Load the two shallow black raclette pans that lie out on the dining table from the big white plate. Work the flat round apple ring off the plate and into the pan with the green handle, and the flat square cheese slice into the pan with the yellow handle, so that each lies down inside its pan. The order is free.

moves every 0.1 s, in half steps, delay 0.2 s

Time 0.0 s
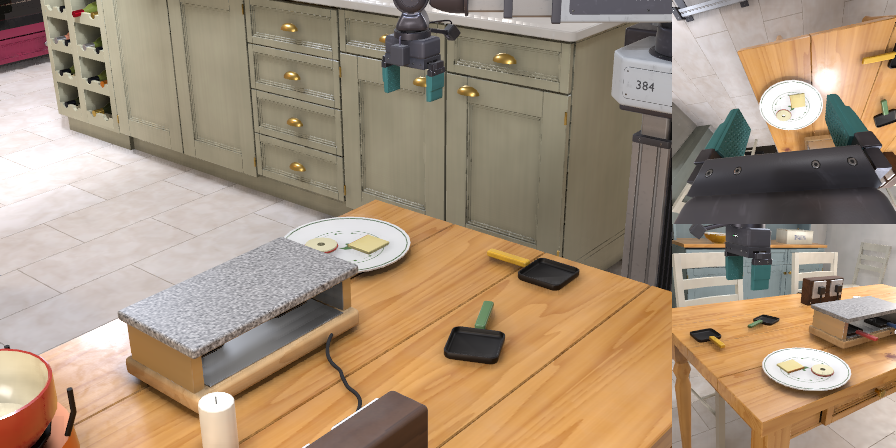C524 R534636710500600500573500431094e558587706

hold
R489500494498504502500
R475500482497510503500
R452500465494518507500
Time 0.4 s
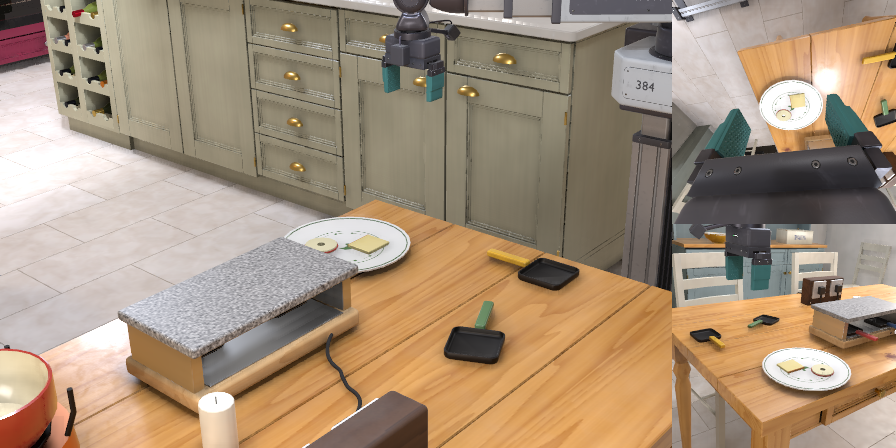C524 R534636710500600500573500431094e558587706

R433500450492526510500
R418498443489532514500
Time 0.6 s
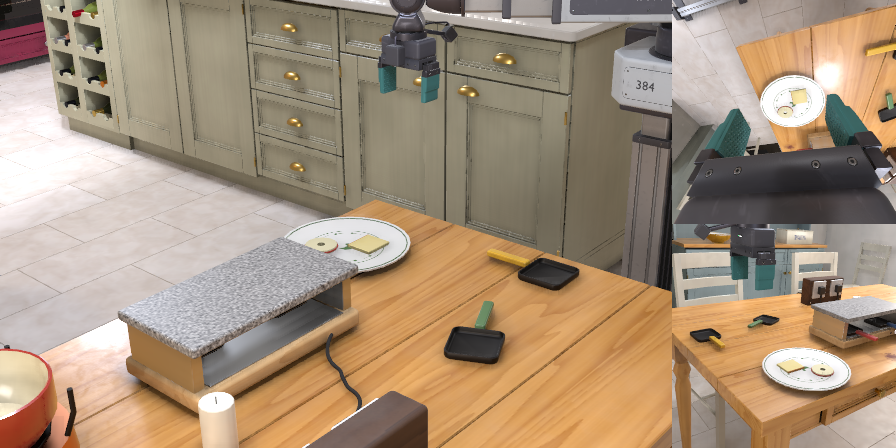C524 R530636708498600499569500428094e557587705

R413496440488536516500
R411496439488536516500
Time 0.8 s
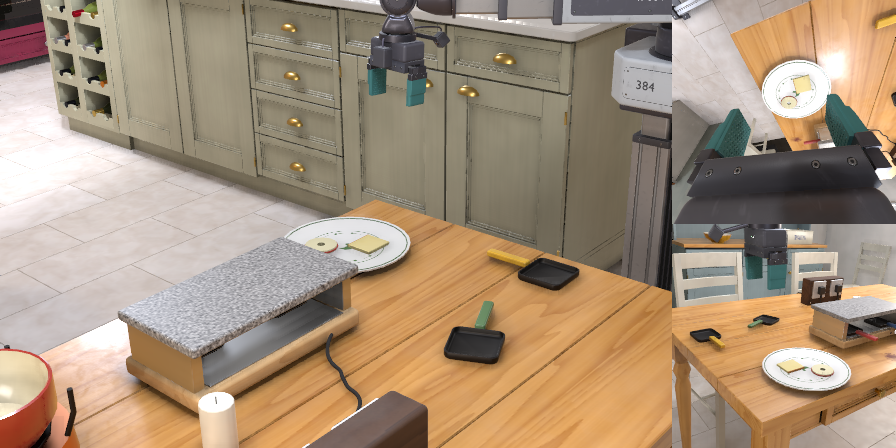C524 R525636704495600497564500423094e552587702

R409494437490536516500
R409494437492536519500
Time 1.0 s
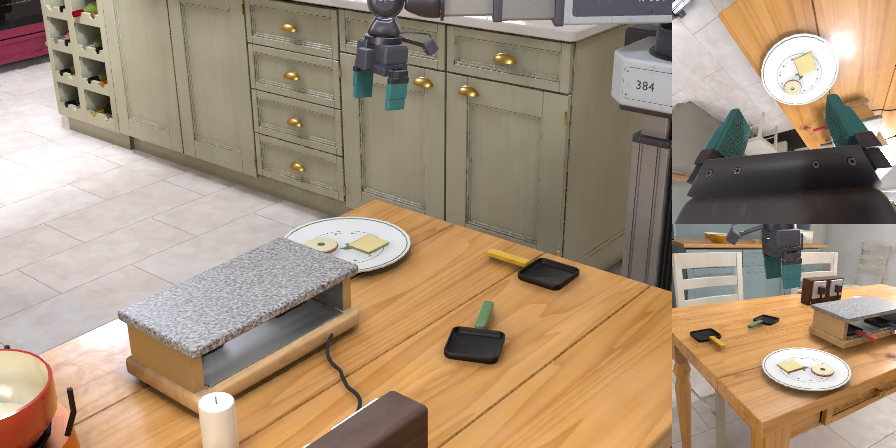C524 R514636696488599493551500414094e546587699

R411492439494534519500
R418492443494532517500
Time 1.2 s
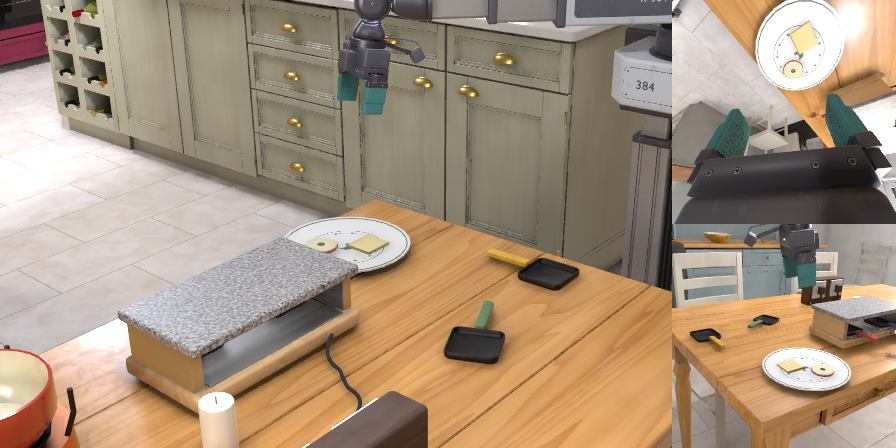C524 R505635690482598492540500408094e540587694

R425492451495528515500
R441492460495524513500
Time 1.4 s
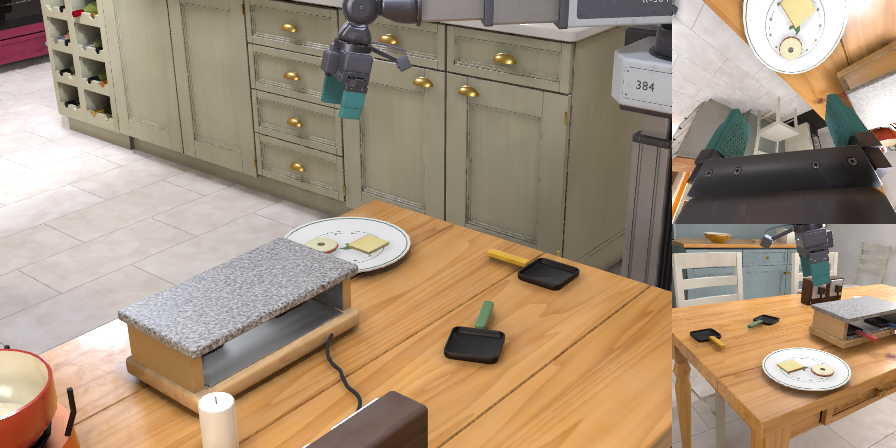C524 R496634684475597493528500404094e535587689

R457494472498518510500
R473496482498512508500
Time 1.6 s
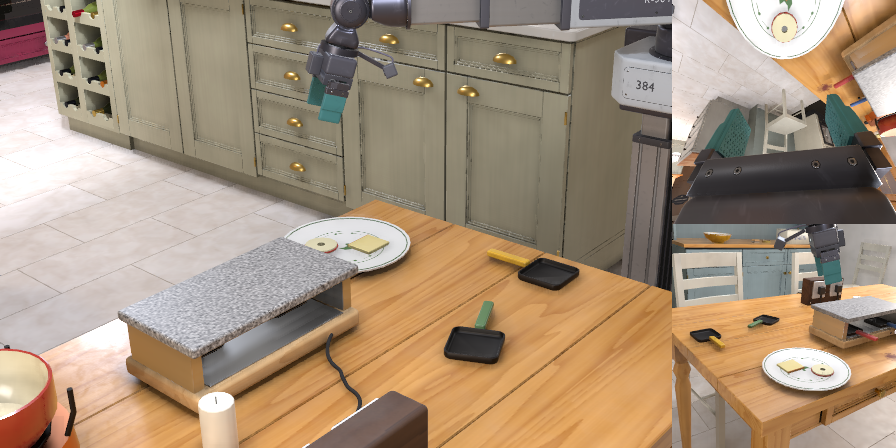C524 R489634679470595494519500402094e529587684

R486498491
R495498497
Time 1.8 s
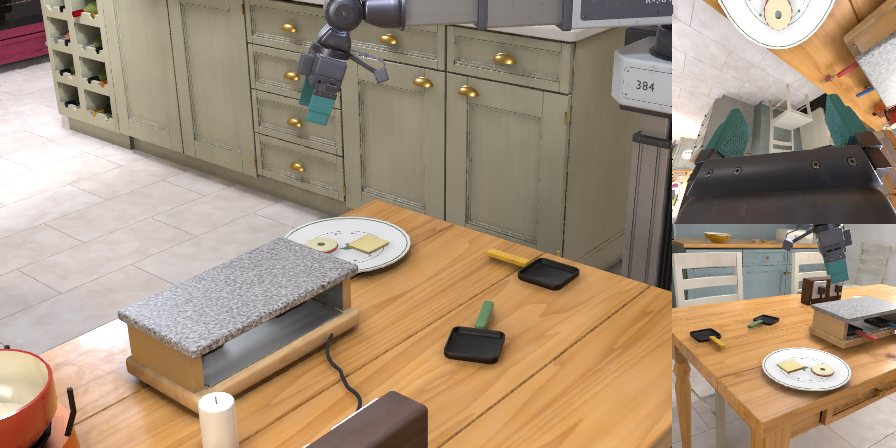C524 R486633677467594495514500401094e526587681

hold
hold
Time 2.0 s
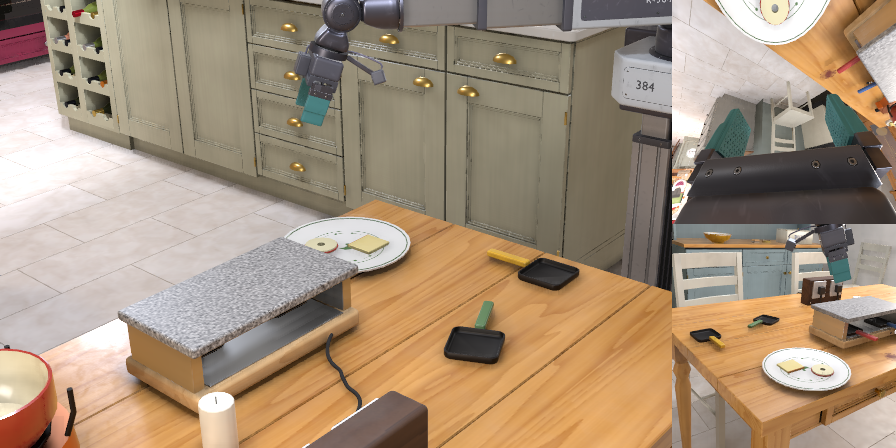C524 R484633676466594495512500401094e525587680

hold
R500500500
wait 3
R500506500
R500516500e500516498
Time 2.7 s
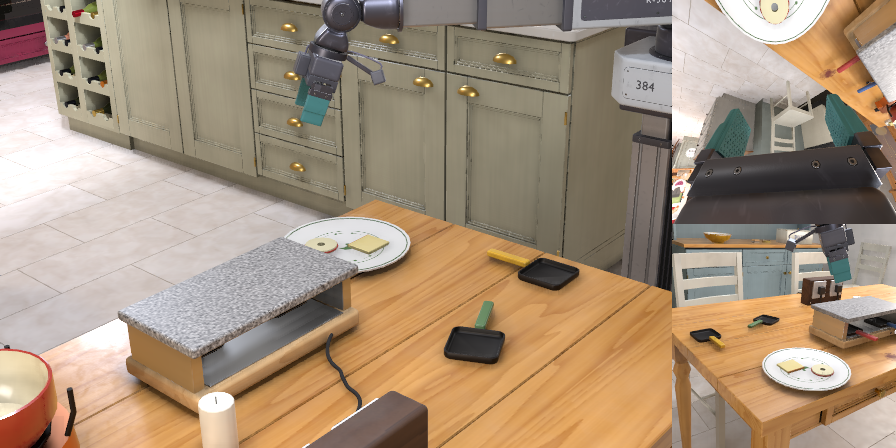C524 R484633676465594495512499401094e525587680

R500526500e500526498
R500536500e498536498
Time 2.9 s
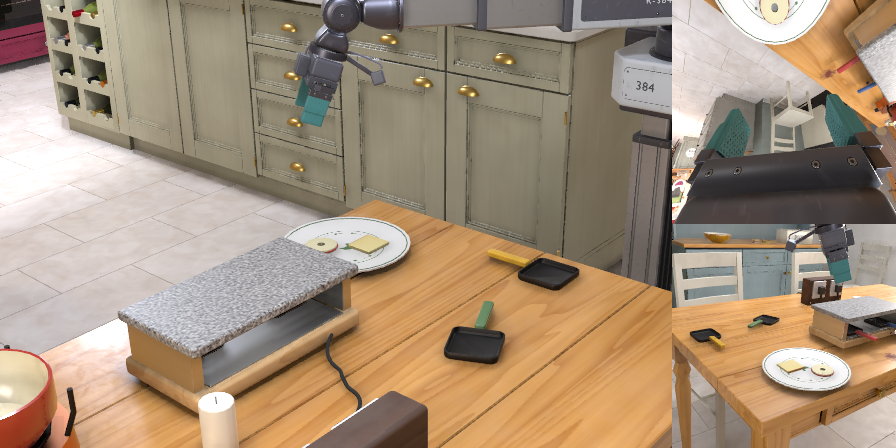C524 R484634676465594495512499401094e525588680

R500546500e498542498
R500556500e497546497
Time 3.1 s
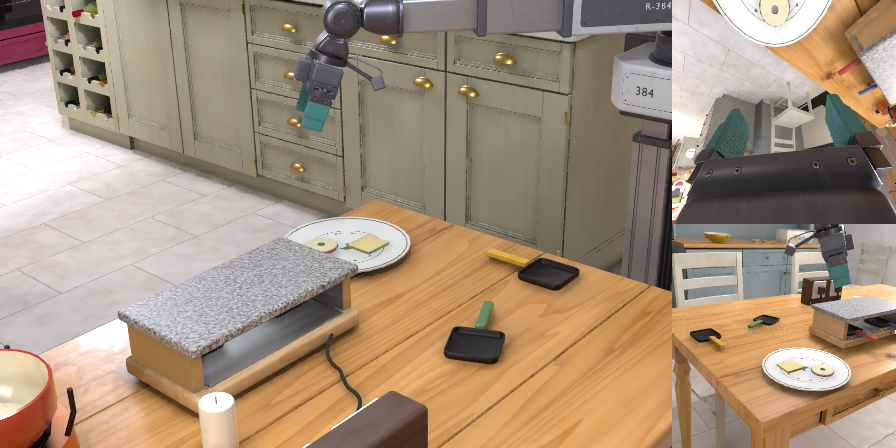C524 R484636676465594495512499401094e525590680

R500560500e495548497
R500560500e495546497
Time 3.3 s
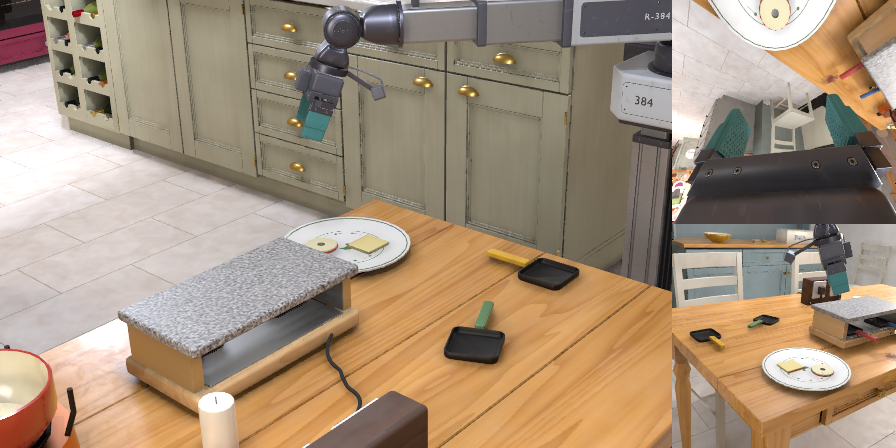C524 R484640676465594495512500401094e525594680

R498558500e498546498
R498558500e498546498
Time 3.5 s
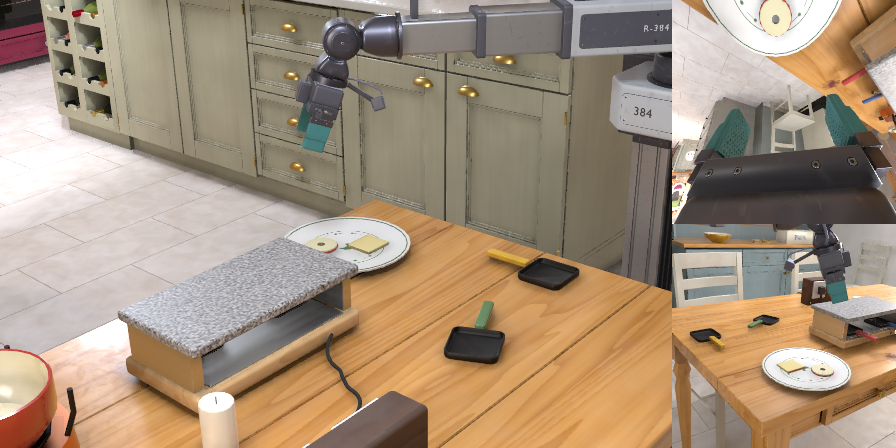C524 R484647676467594496512500401094e525600680

R500558500e500546498
R500558500e500546498
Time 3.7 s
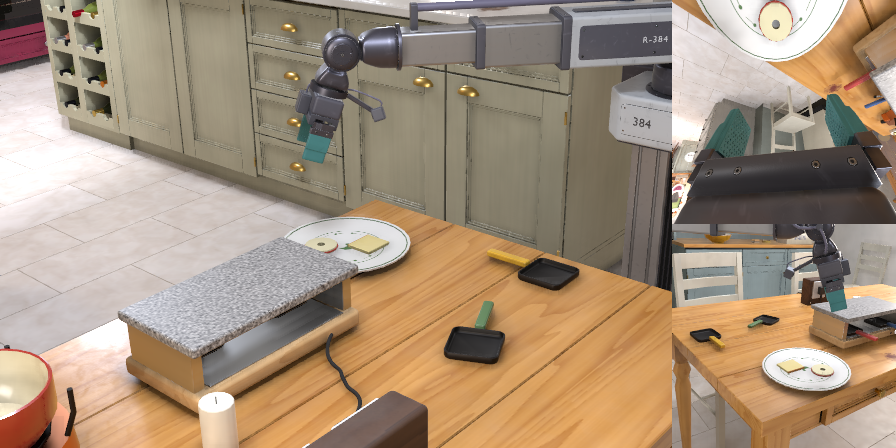C524 R483652676467594496512500401094e525605679

R500558500e500548498
R500560500e498546498
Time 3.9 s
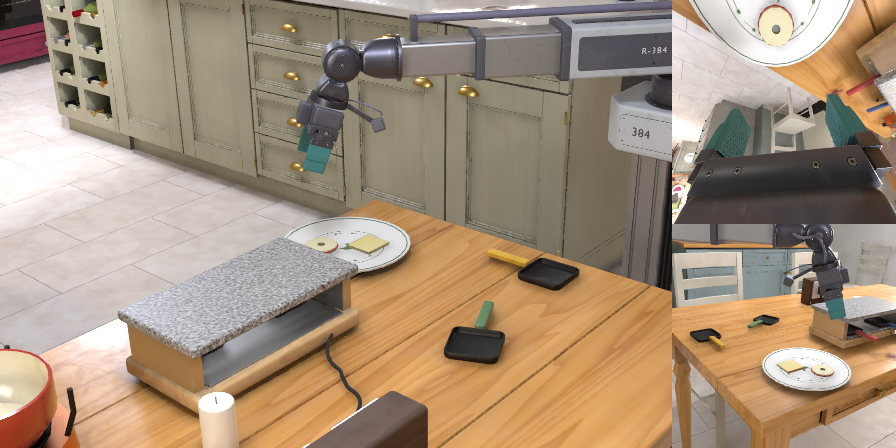C524 R484657676467594496512500401094e525610679

R500560500e500548498
R500558500e500546498
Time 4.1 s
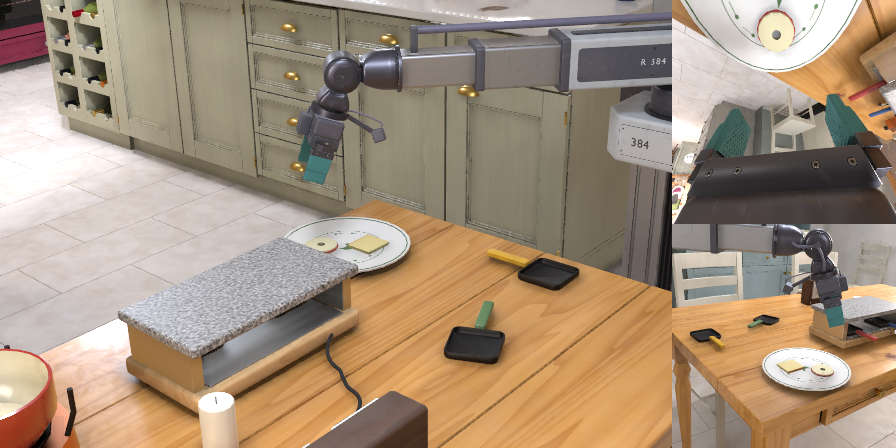C524 R483662676467594496512500401094e525615679

R500560500e500546498
R500556500e500546498
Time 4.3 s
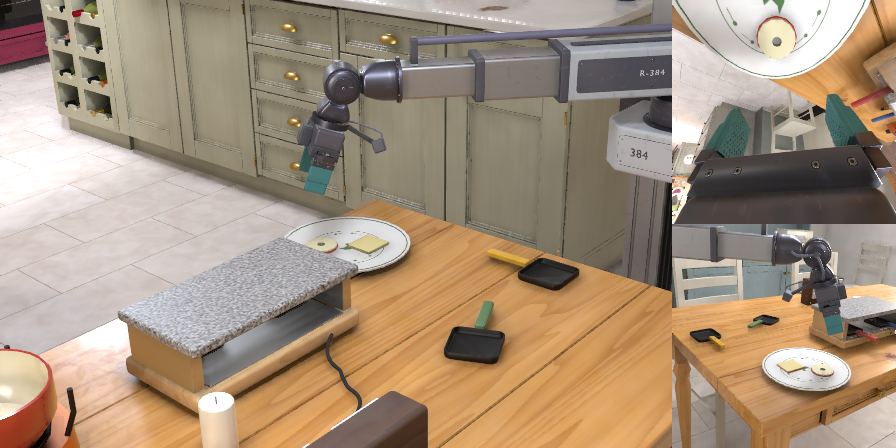C524 R483667676467594496512500401094e525620679

R500558500e500546498
R500558500e500546498
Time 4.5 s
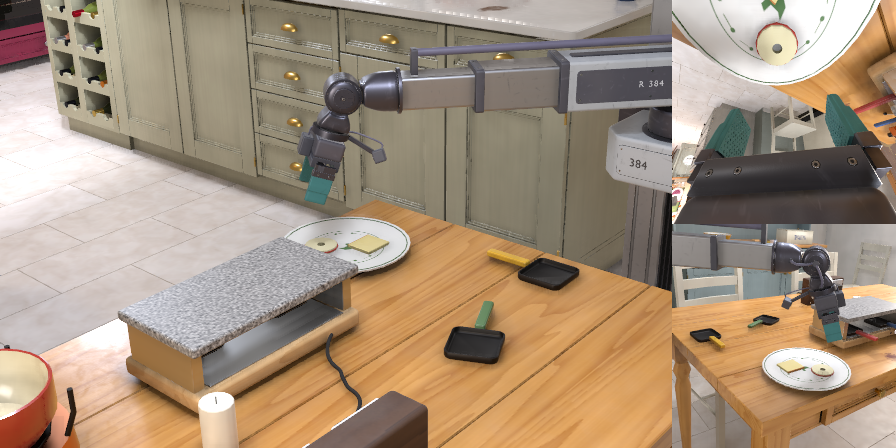C524 R483672676467594496512500401094e525625679

R500558500e500546498
R500558500e500546500
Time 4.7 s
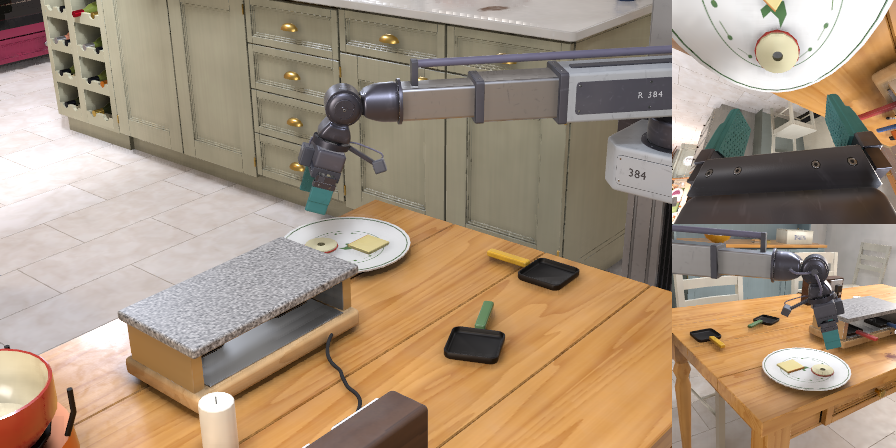C524 R483677676467594496512500401094e525630679

R500554500e500546498
R500548500e504546499
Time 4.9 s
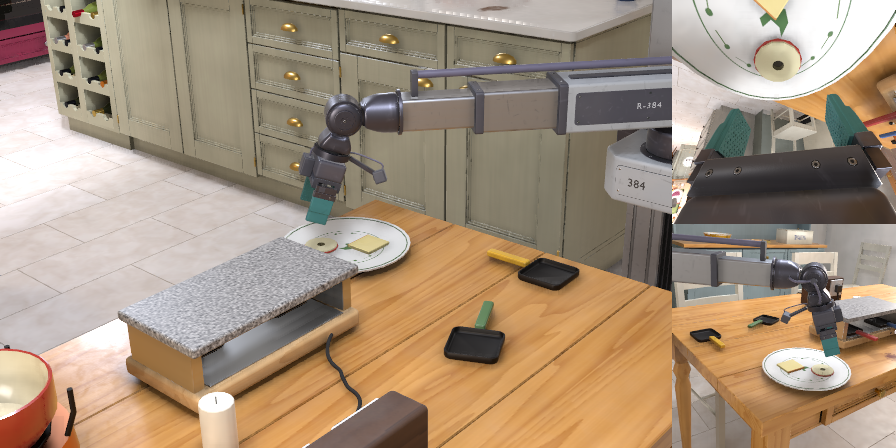C524 R483682676467594496512500401094e525635679

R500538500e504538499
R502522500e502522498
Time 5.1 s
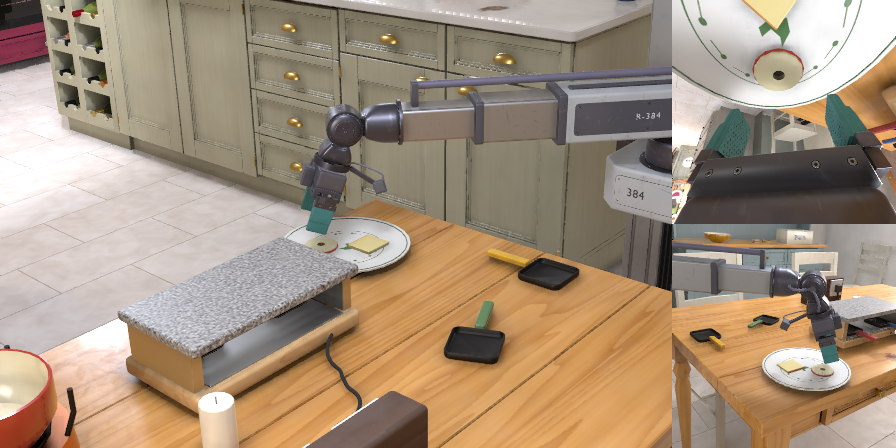C524 R483687676466594495512500401094e525640679

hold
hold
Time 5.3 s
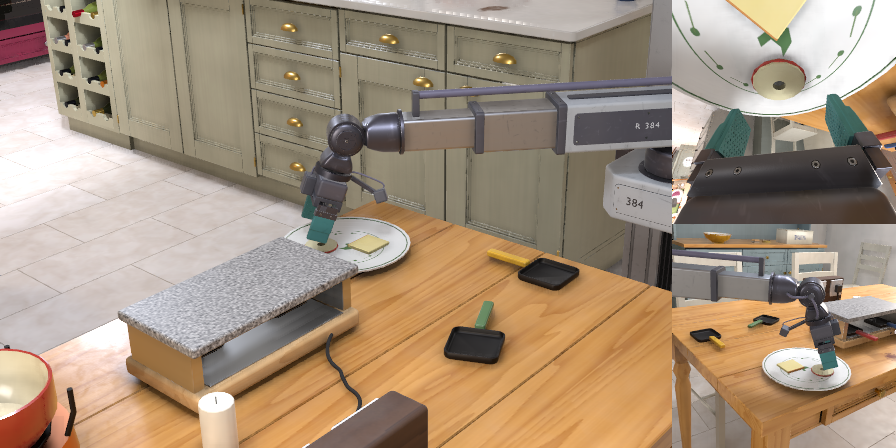C524 R483690676465594495512500401094e525644679

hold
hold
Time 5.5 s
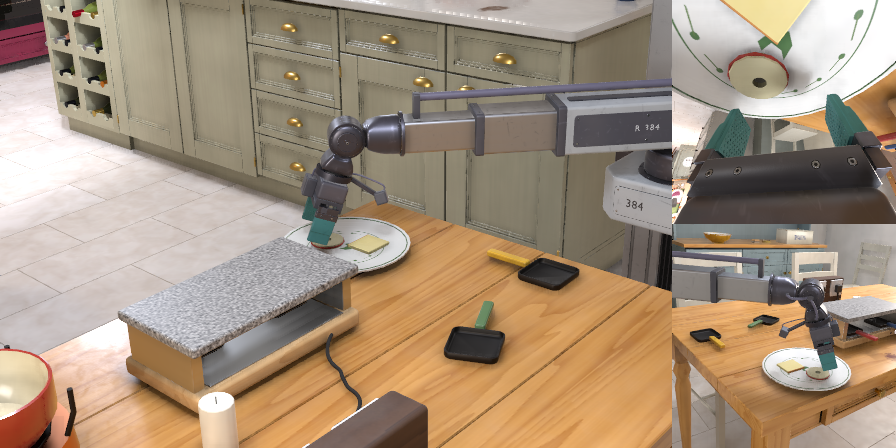C524 R484691676465594495512500401094e525645679

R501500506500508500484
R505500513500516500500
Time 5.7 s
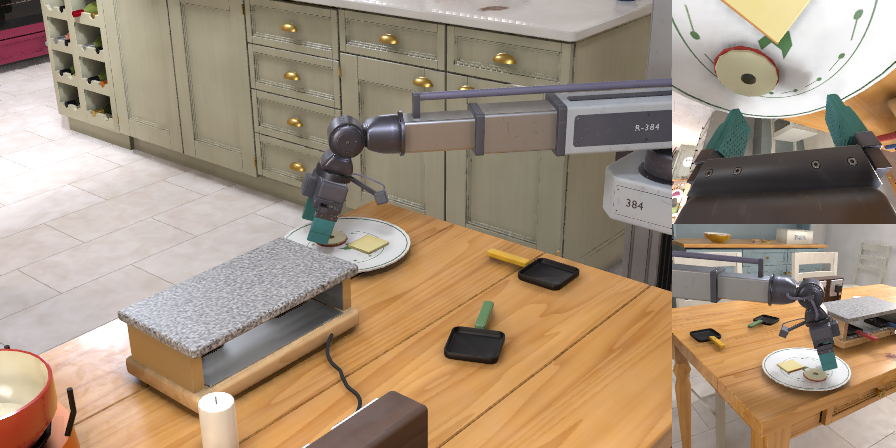C524 R484691676465594495512500401094e525645679

R510500521500526500500
R515500526500534500500
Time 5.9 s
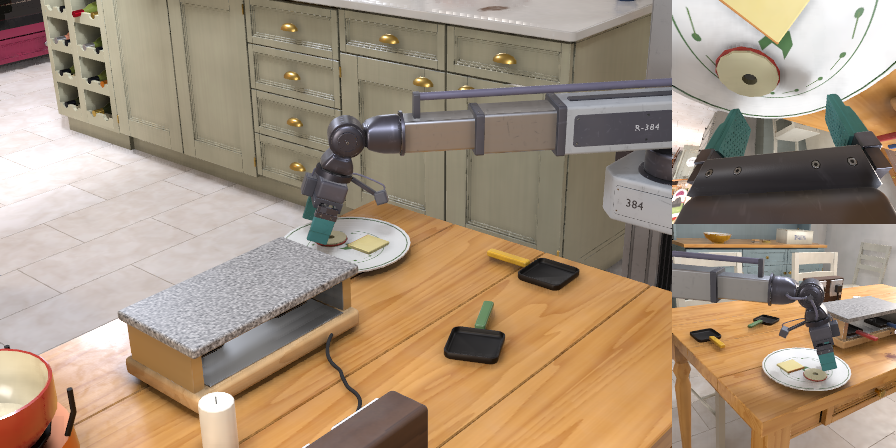C524 R484691676465594497508499400094e526645680

R516500530502538500500
R515500532502538500500
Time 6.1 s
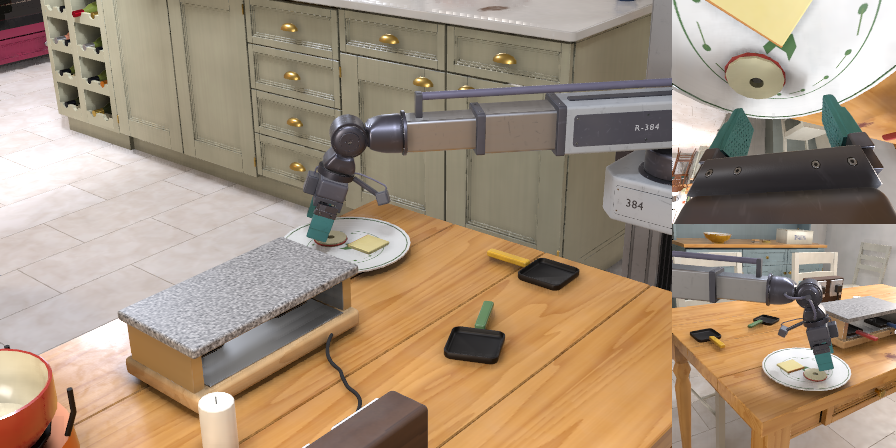C524 R485691679465594500498499400082e527645680

R514500528500536500500
R511500523500532500500
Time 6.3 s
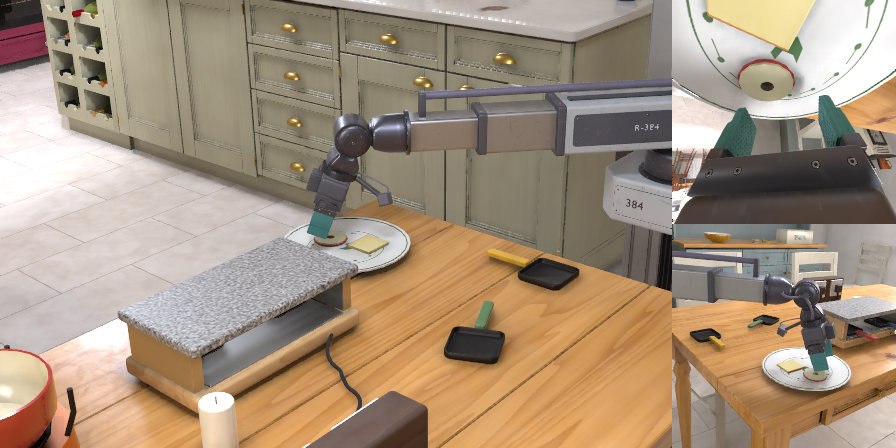C524 R487691682465594505485500401078e528645681

R508500518500524500500
R507500514500516500500
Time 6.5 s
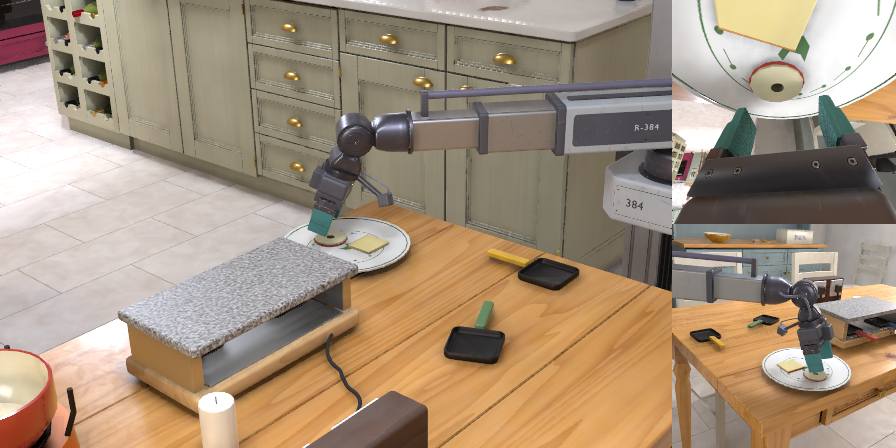C524 R488691685466594509472499404078e529645681

R504500509500510500500
hold
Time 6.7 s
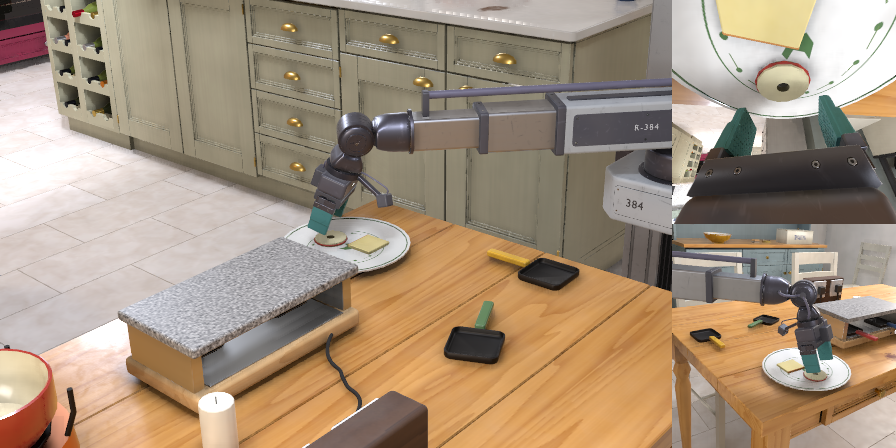C524 R489691686467594512465499406078e530645682

hold
hold
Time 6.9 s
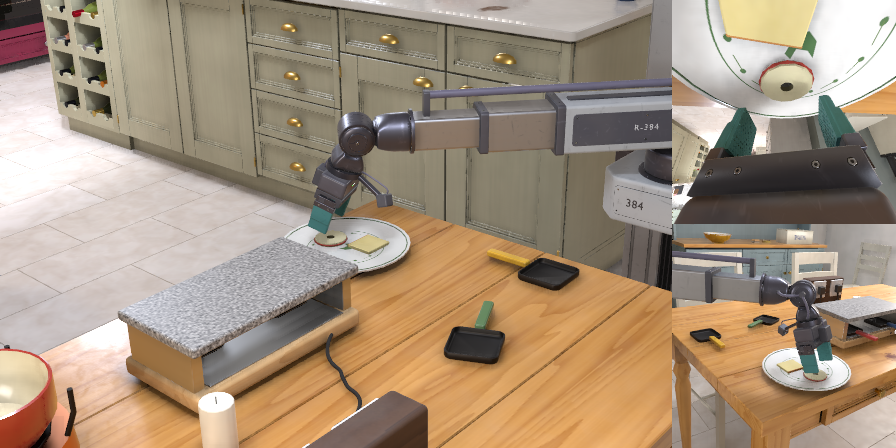C524 R489691687467594513462499407078e530645682

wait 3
R497500495
R492500490500498500500
R492500490
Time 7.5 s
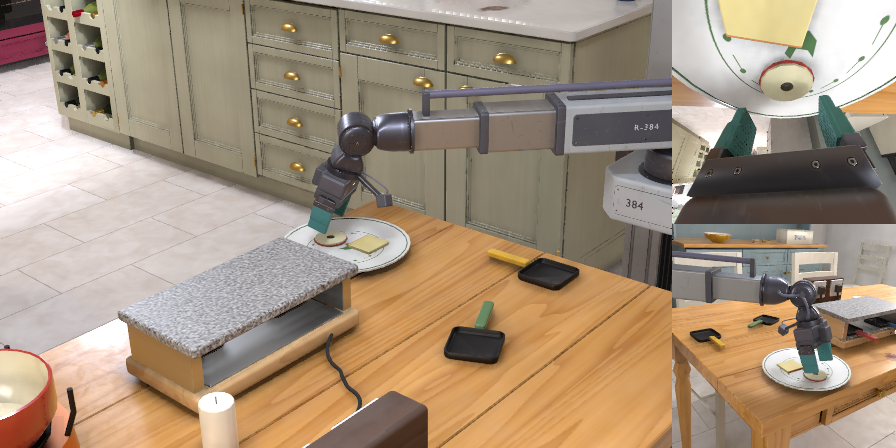C524 R489691687467594513462500407078e530645682

R495500493500498500500
hold
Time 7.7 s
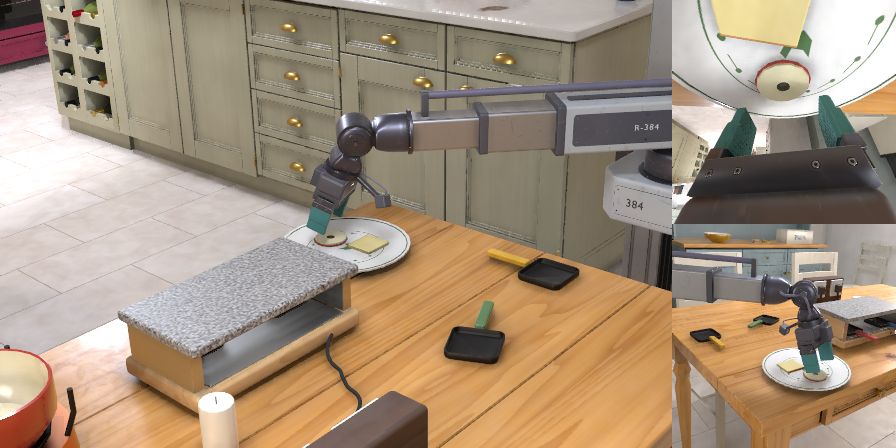C524 R489691686467594513462500407078e529645681

hold
hold
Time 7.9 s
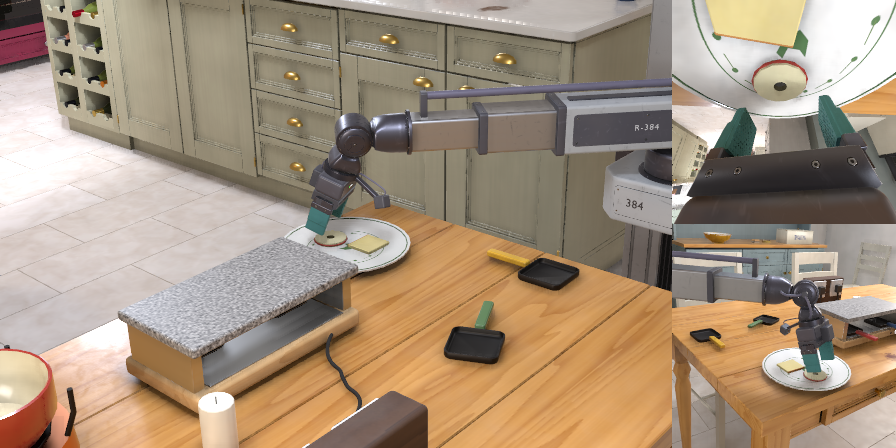C524 R488691685467594513463500407078e529645681

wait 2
R500506500
R500518500e498518500
R500532500e498532500
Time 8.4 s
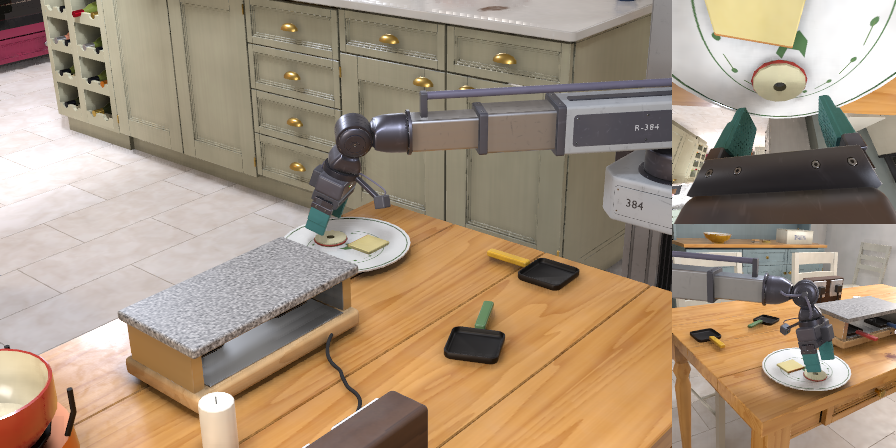C524 R488691685467594513463500407078e529645681

R500540500e498538500
R500534500e498534500
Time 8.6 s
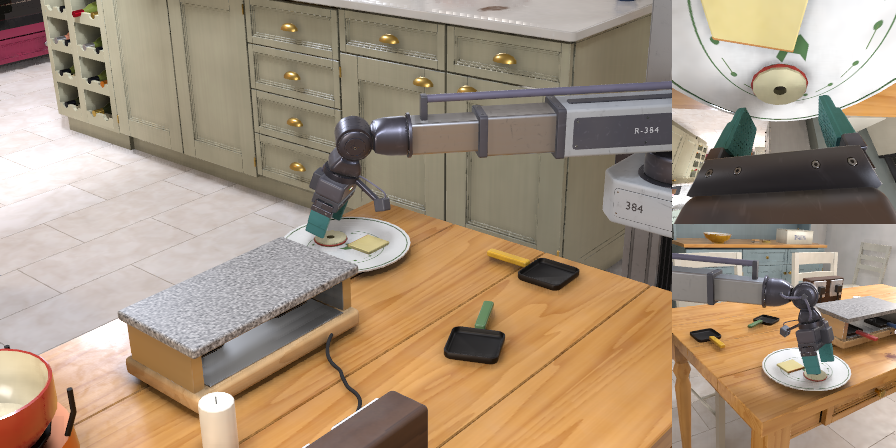C524 R488693685467594513463500407078e529646681

R500518500
hold
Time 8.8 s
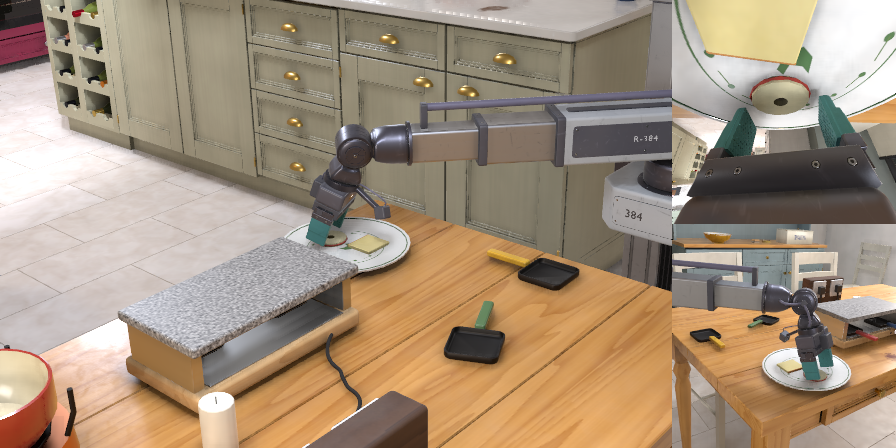C524 R488697685467594513463500407078e529650681

hold
hold
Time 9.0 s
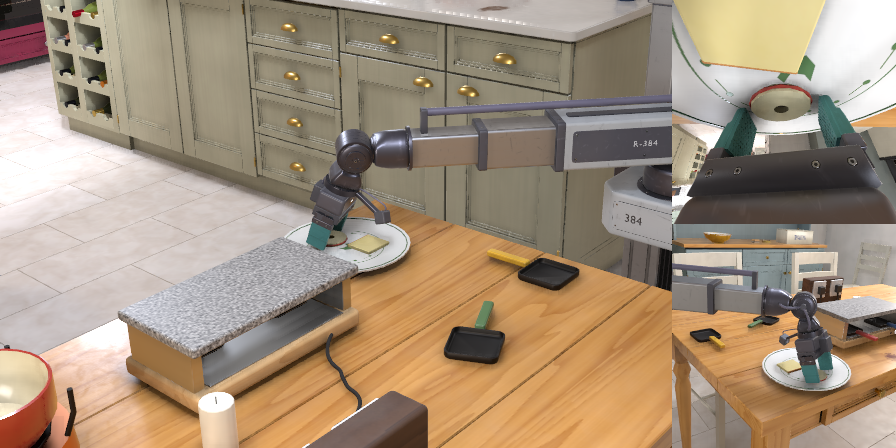C524 R488698685467594513463500407078e529653681

hold
R500500500500500500477
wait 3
